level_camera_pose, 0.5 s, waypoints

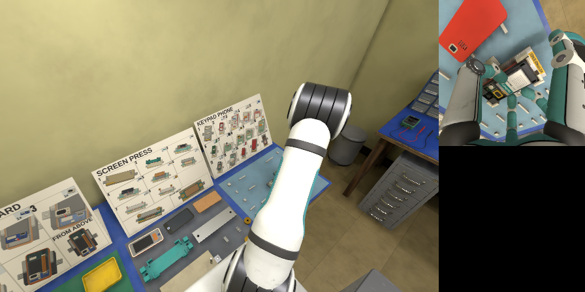R 304 820 576, 1 100 3, -79 2 -62, 35, tips 0 -25 132, 93 -30 143, 15 20 133, -15 20 133, -93 -31 143. Base. Camera 850, 0 69 73, 100 0 0
R576705394501600503421502438035t500500500i500500500m500500500r500500500l500500500 B500500500

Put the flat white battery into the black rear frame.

R576706394502600502421503438033t500500499i501500500m500499500
